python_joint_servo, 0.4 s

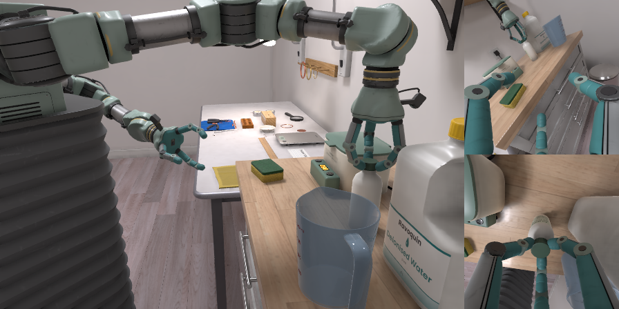R joints 100 22 102 61 45 97 -136, 447 -646 147, 0 0 -100, -89 -45 0, 23, tips 0 -21 145, 16 9 144, -16 9 144. L joints 63 19 -102 100 -141 -6 -66, 394 -192 80, 0 -99 -17, -100 0 0, 97, tips 0 57 146, 49 -28 147, -49 -28 147. Torso joints 420. Camera -176 -842 394, 70 62 -35, 66 -75 -3
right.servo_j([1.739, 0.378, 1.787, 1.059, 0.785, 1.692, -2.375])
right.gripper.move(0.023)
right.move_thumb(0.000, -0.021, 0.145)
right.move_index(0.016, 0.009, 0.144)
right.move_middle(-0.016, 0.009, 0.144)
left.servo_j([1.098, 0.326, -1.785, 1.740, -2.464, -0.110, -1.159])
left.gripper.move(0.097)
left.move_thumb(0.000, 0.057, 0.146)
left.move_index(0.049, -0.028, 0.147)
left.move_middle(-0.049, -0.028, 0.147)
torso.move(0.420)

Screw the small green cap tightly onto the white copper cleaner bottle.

right.servo_j([1.624, 0.364, 1.662, 1.064, 0.910, 1.814, -1.695])
right.gripper.move(0.008)
right.move_thumb(0.000, 0.008, 0.127)
right.move_index(-0.016, -0.013, 0.117)
right.move_middle(0.016, -0.011, 0.117)
left.servo_j([1.100, 0.322, -1.787, 1.735, -2.463, -0.112, -1.157])
left.gripper.move(0.098)
left.move_thumb(0.000, 0.057, 0.147)
